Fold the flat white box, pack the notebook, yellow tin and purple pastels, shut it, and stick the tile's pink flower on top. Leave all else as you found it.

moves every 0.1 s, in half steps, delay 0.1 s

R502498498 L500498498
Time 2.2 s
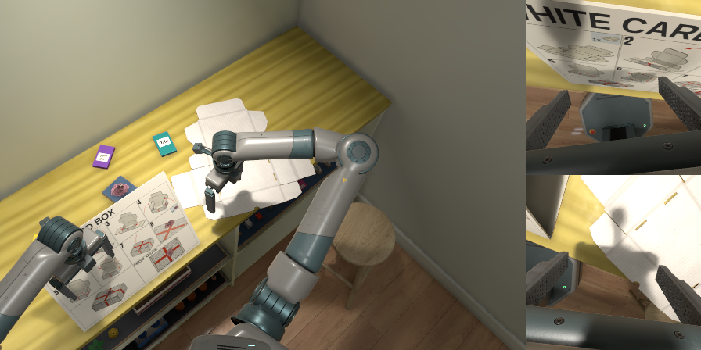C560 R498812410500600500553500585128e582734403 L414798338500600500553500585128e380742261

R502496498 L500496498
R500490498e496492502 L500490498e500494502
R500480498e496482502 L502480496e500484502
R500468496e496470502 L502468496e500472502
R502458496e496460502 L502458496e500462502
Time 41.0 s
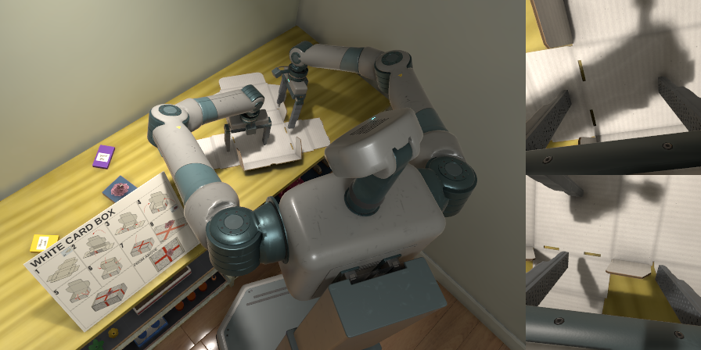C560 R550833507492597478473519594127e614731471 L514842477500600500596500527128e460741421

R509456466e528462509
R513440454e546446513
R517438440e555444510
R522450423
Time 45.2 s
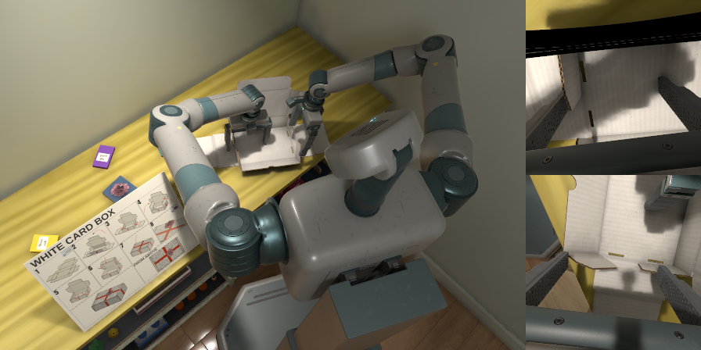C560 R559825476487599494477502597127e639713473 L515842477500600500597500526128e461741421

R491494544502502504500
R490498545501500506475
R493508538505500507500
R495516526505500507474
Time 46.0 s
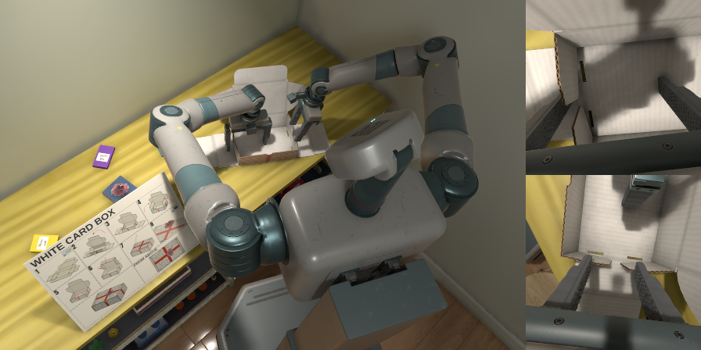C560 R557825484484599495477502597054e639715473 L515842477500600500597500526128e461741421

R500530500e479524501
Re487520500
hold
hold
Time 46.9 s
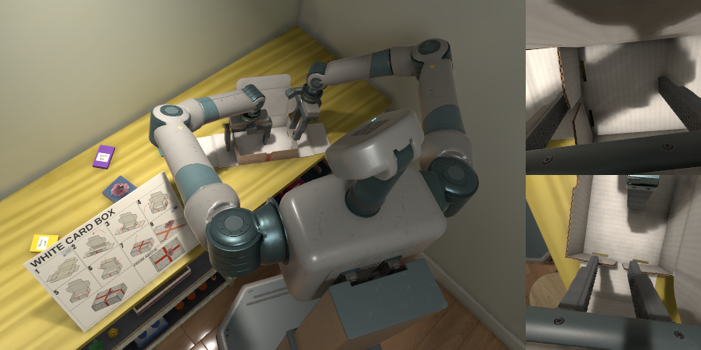C560 R557826484485598486477511597036e637717473 L515839477498600500596502526128e460738421

L451392487499520502500e443424491
L420420478497534500460
L396456474496544502460
L386476474496550502460
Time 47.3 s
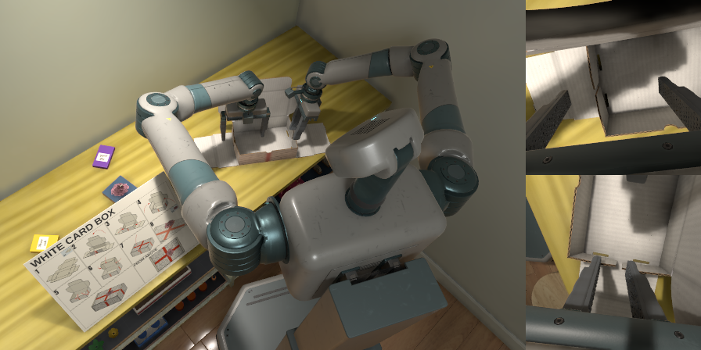C560 R557826483485598484477512596036e637718473 L506823475497600500599503514114e449727418

L384484473497550500460
L384486473497550500460e428476449
R502524501 L383486474497550500460e431476446
L386488474496550502463e440474450
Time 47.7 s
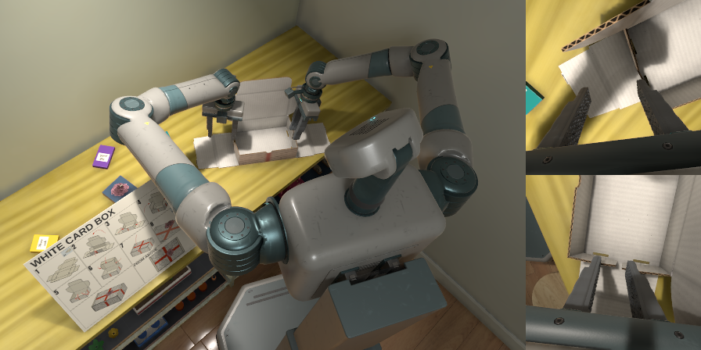C560 R557826483486598484477512596036e637718473 L487820470497600499599503485044e436723409

L390492475496550502500
R502526501 L402496476497550500500
L424508484497552500500
L450520489497552500500
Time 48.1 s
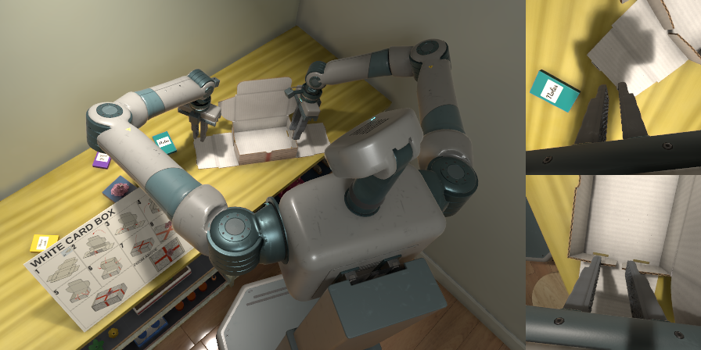C560 R557826484486598484477512596036e637718473 L470818466496600499591503458016e427720401

L477534494496552502500
L491540498498550503500
R503528500 L498544499499550502500
L500544500497550500500e513518510
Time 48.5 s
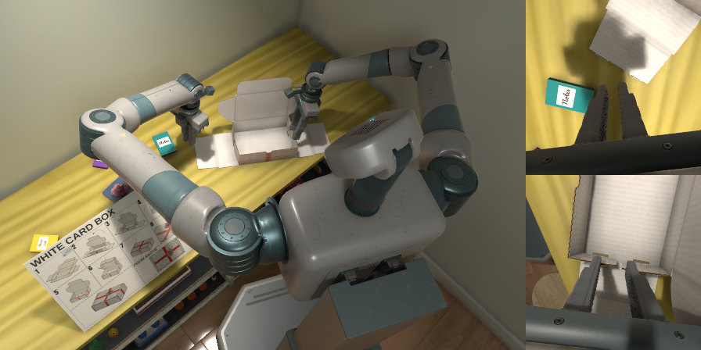C560 R557826484486598484477512596036e637718473 L465824465495600498574503433016e427723400

L498546499497550500500e513518510
L499544502497550500500e514518511
R503530500 L500544500499550502500e512522507
L498544499499550502500e512522507
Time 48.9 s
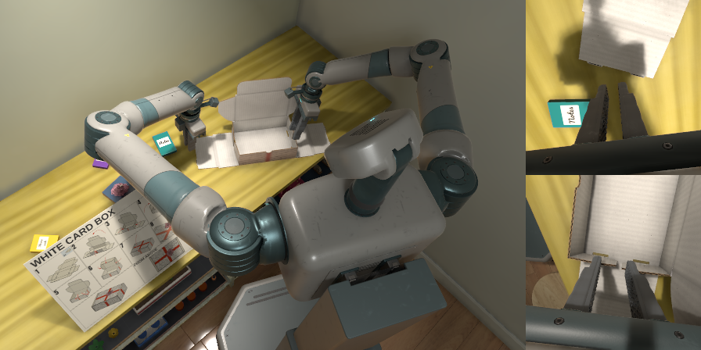C560 R557826484486598484477512597035e637718473 L465831465495600498552501415016e429726401

L500544497499548502500
L500542500497546500500
L502534501497538500500
L500526500497530500500
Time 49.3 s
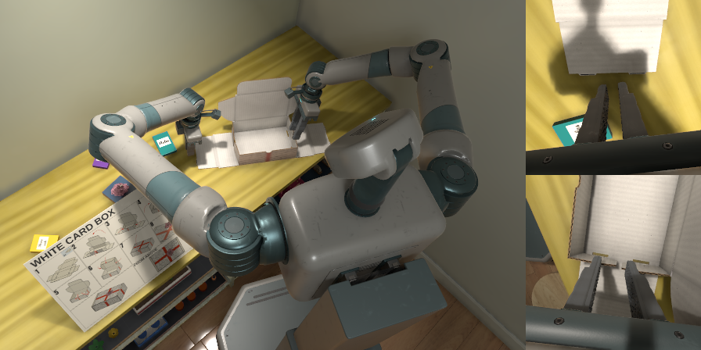C560 R557827484486598485477512597035e637718473 L465838465494600499527501404016e431730402

L500516500500518500500
hold
hold
hold
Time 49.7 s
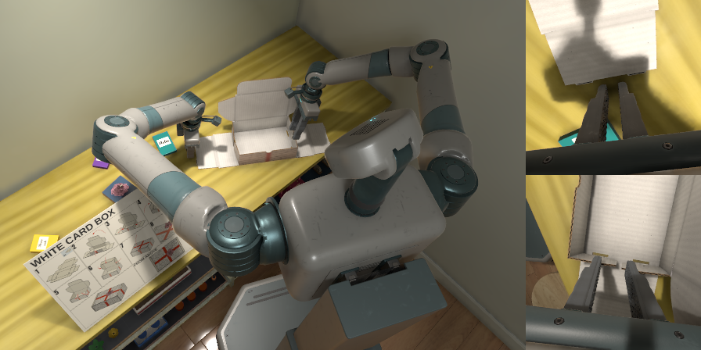C560 R557827484486598484477512597035e637718473 L464841465494600499517500401016e431731402

L500500500
hold
hold
L500502503
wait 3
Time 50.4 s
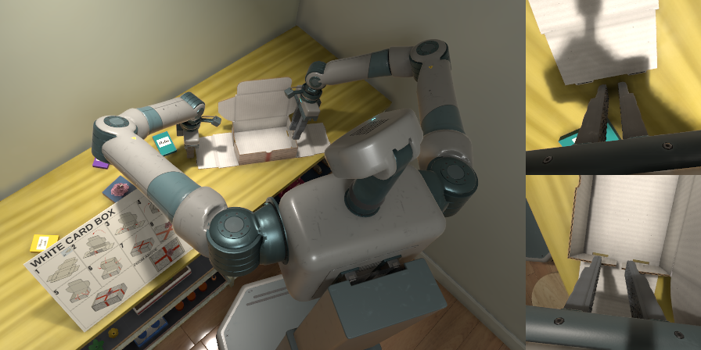C560 R557827484486598484477512597035e637718473 L464841465494600499517500401016e431731402

L506504502
L512510501499500502500
L518510504
L519508505
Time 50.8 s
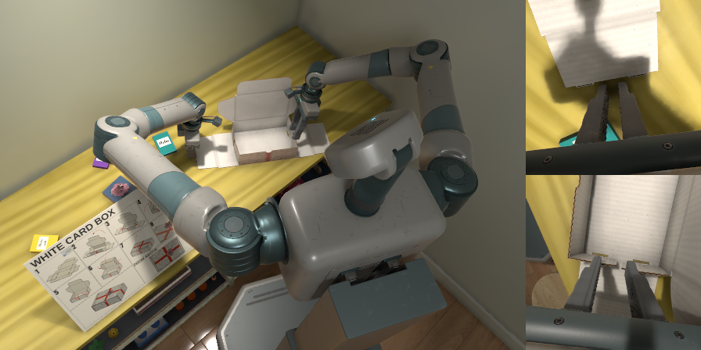C560 R557827484486598485477512597035e637718473 L466842465493600499517500401016e433732403

L516504505
L513502503502500501500
L509496502512500501500
L509488502524498501500
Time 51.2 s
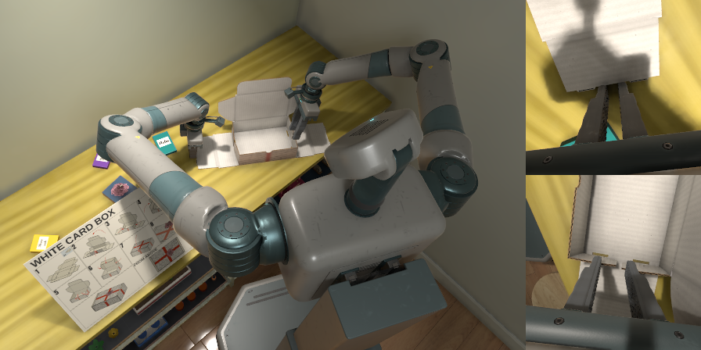C560 R557827484486598485477512597035e637718473 L467842465491600500517501401016e433732404

L512480501527488495500e463486466
L513474500521478486500
L517466501514478476500
L525458504511486470500
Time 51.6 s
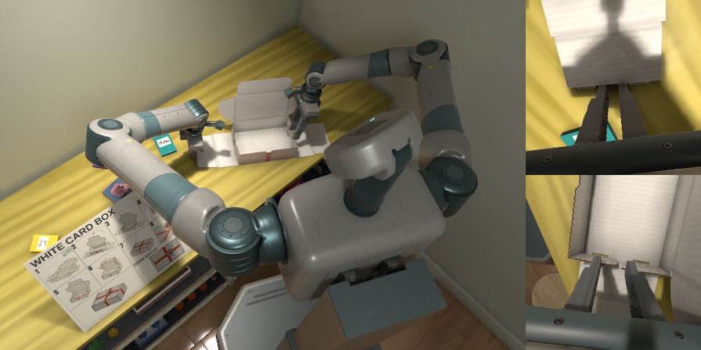C560 R557827484486598484477512597035e637718473 L467839465495599512526513404016e427730398

L535456507507494465500
L548456510504496460500
L560464511500492454500
L569470513496484453505
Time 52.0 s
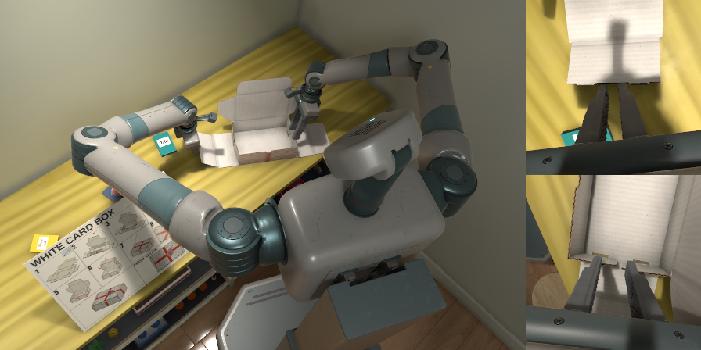C560 R557827484486598485477512597035e637718473 L472831466514598515532510406016e421729391

L571468520491476460500
L568456530486468466521e513504515
L573456537481466472500e527498537
L579464539477464477520
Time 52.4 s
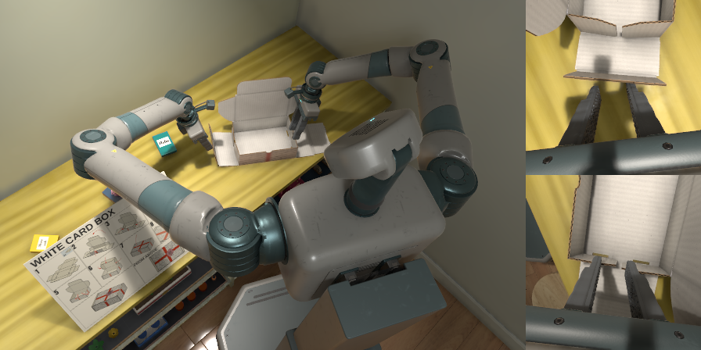C560 R557827484486598484477512597035e637718473 L483826469532594512547495412038e423730393

L584480533475466483500
L582494521477472487500
R504530501 L560500514483482492500
L533502506492490497500
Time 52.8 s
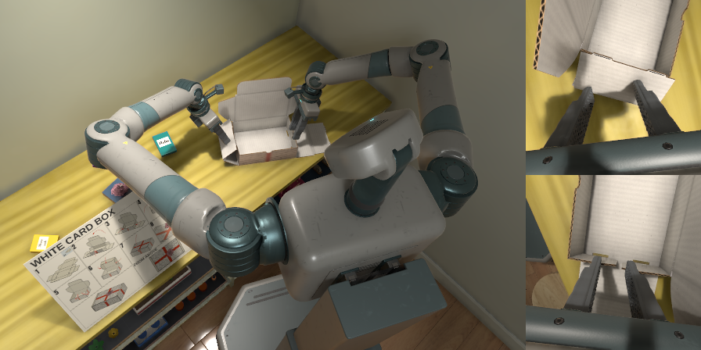C560 R557827484485598484477512597035e637718473 L495823474539592506560480422058e430732401

hold
hold
hold
L510504503499484502504
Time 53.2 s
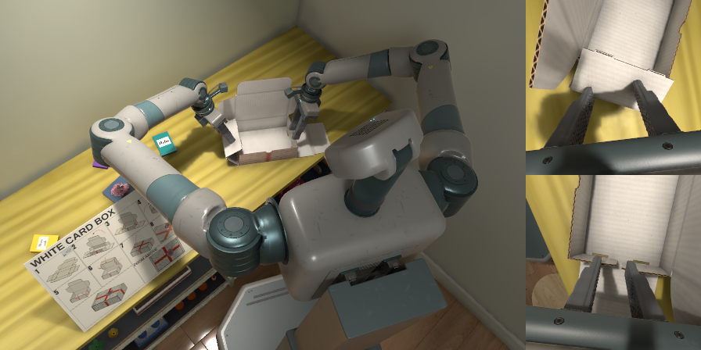C560 R557827484486598484477512597035e637718473 L497823474539592506561479423058e430732401

L520508503499472504503
L530506503501474511500e514482521
L535500507507488521500
L541498509510502526500
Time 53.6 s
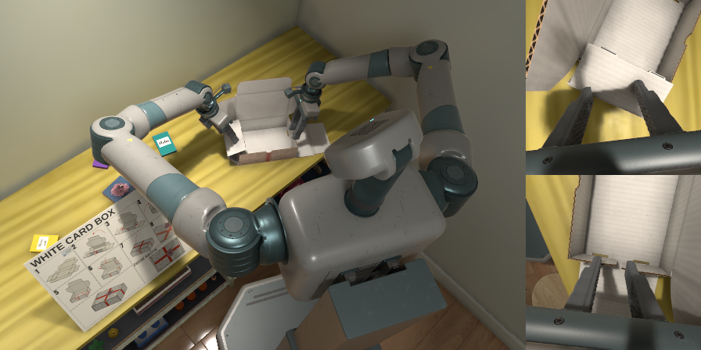C560 R557827484486598484477512597035e637718473 L500823474533594511571483431061e432729403

L543502511511508529497
L543506511511510529500
L539512508511510529500
L526518505512510533500
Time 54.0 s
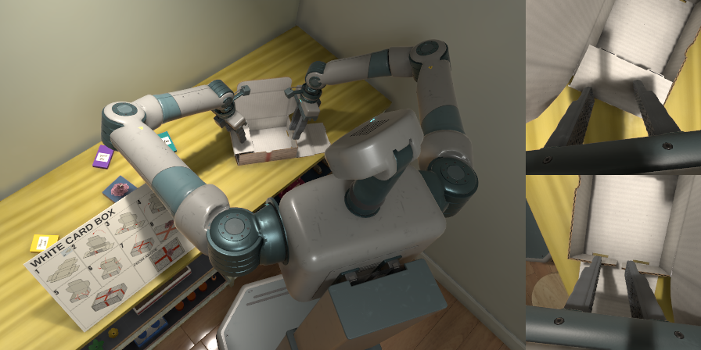C560 R557827484485598484477512597035e636718473 L507823476518597517569499428058e438725411

L513524503516512538500
L500528500519512543500
L494530501519510543500
L493532499519510540500
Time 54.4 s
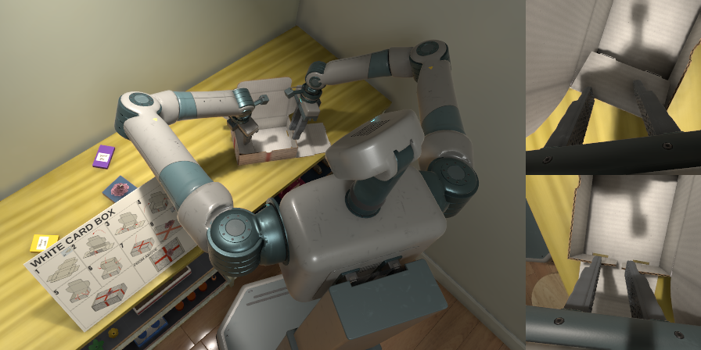C560 R557827484485598484477512597035e636718473 L509825476497596528563523426058e446723417

L493532499517512534500
L493530499511512524500
L494526501505514517500
L502514504497522508500e511490509
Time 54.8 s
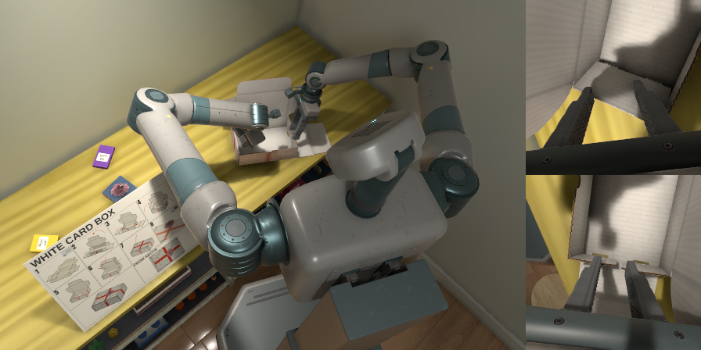C560 R557826484485598485477512597035e636718473 L508826476483591538553541426059e452725421

L513508510490534503500
L521522512487544497500
L525544510487548494500
L522558504487542497500
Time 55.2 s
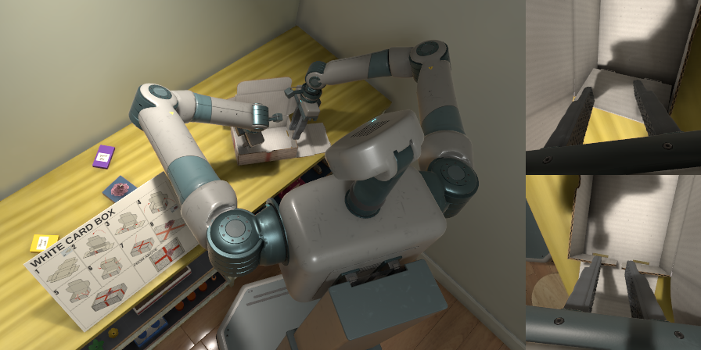C560 R557827484485598484477512596035e636718473 L511829478489592537537538415058e453723422

L512556497490536500500
L495540493492526507500
L475524490495516513500
L465508493496508515500
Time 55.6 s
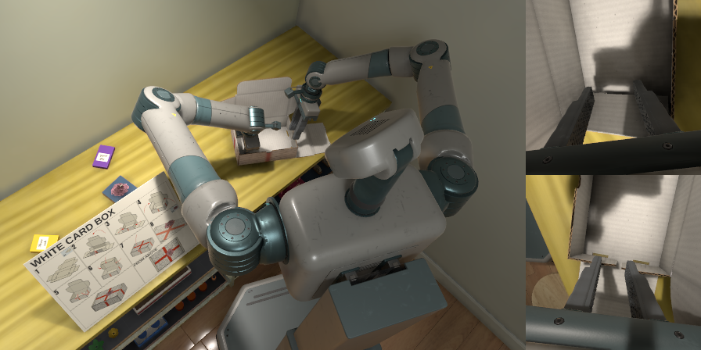C560 R557827484485598484477512597035e637718473 L512836477494594534521534408058e454725422

L462506493496502515500
L469512494
L477518497
L487518497
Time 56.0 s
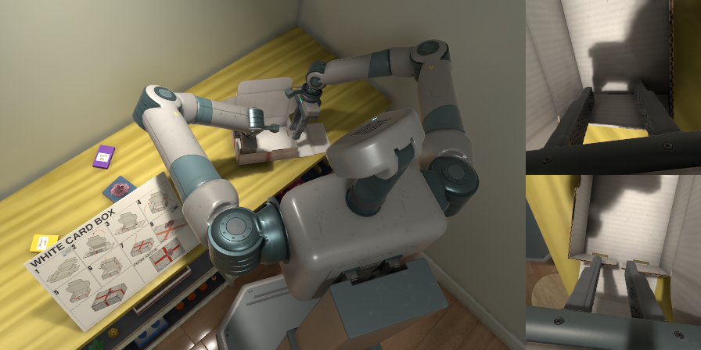C560 R557827484485598484477512596035e637718473 L509837476490594533519534408058e455725422

L493512499
L502502501
L506492502500500503508e515494510
L506468505512500504500e503482505
